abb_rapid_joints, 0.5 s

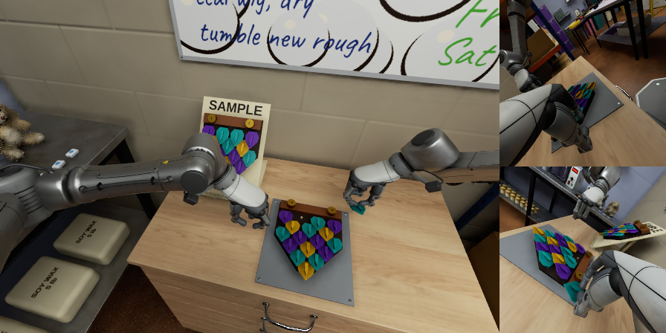R joints 80 65 -117 84 -18 41 80, 595 -257 74, -6 4 -100, 9 100 3, 0, tips 18 39 121, 21 57 123, 7 47 74, -11 44 65. L joints 52 48 -62 124 81 -60 -20, 485 41 94, 0 0 -100, 15 99 0, 5, tips 17 -36 122, 18 -67 124, 7 -47 80, -11 -44 71. Torso joints 735. Base. Camera 137 6 638, 72 7 -69, 9 -100 0
T_ROB_R: MoveAbsJ [80.2,65.0,-116.9,84.1,-18.0,41.3,80.2], vmax, fine, tool0;
T_ROB_R: g_MoveTo 0.0;
T_ROB_R: Set_thumb [17.8,38.8,121.3];
T_ROB_R: Set_index [21.3,57.2,122.6];
T_ROB_R: Set_middle [6.8,47.3,74.0];
T_ROB_R: Set_ring [-10.6,43.7,65.5];
T_ROB_L: MoveAbsJ [52.5,47.8,-61.5,123.8,80.8,-60.1,-20.2], vmax, fine, tool0;
T_ROB_L: g_MoveTo 4.7;
T_ROB_L: Set_thumb [17.3,-35.8,122.0];
T_ROB_L: Set_index [18.2,-66.7,123.8];
T_ROB_L: Set_middle [6.9,-46.7,80.1];
T_ROB_L: Set_ring [-10.7,-43.7,70.9];
Set_torso [735.4];
Set_base [0.0,0.0,0.0];

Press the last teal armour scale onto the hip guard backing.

T_ROB_R: MoveAbsJ [87.9,56.6,-122.7,95.1,-18.0,24.0,95.3], vmax, fine, tool0;
T_ROB_R: Set_thumb [19.9,61.0,111.2];
T_ROB_R: Set_index [24.0,37.1,108.5];
T_ROB_R: Set_middle [6.8,48.3,68.1];
T_ROB_R: Set_ring [-10.6,45.5,60.6];
T_ROB_L: MoveAbsJ [52.7,47.9,-61.3,124.0,81.0,-60.2,-20.0], vmax, fine, tool0;
T_ROB_L: Set_thumb [17.7,-35.7,122.0];
T_ROB_L: Set_index [18.1,-66.4,123.8];
T_ROB_L: Set_middle [6.6,-47.4,80.0];
T_ROB_L: Set_ring [-10.7,-44.0,70.2];
Set_torso [732.8];
Set_base [0.1,-0.1,0.0];
